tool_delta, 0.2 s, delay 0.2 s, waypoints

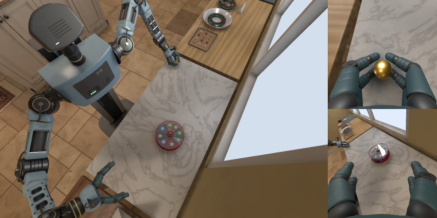R -179 647 -34, 67 53 53, 43 30 -85, 112, tips 19 -66 131, 19 66 131, -19 66 131, -19 -66 131. L 112 918 787, 63 68 -37, -51 0 -86, 10, tips 19 13 130, 19 -13 130, -19 -17 131, -19 17 131. Base. Camera 946, 1 92 39, 100 -1 0

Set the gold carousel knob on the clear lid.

R500500500 L533504476500500501501t500501500i500500500m500505499r500495499 B500500500
